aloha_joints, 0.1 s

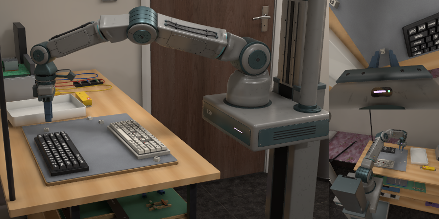R joints 6 68 -38 54 37 68 -21, 698 -251 67, -1 -1 -100, 29 96 -1, 27. Torso joints 526. Base. Camera 988 1479 646, -37 -88 -31, -92 39 0
[0.103, 1.186, -0.659, 0.936, 0.647, 1.195, -0.369, 0.25, 0.526, 0.000, 0.000, 0.000]

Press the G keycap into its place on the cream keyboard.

[0.153, 1.249, -0.637, 0.810, 0.635, 1.223, -0.418, 0.25, 0.527, 0.000, 0.000, 0.000]
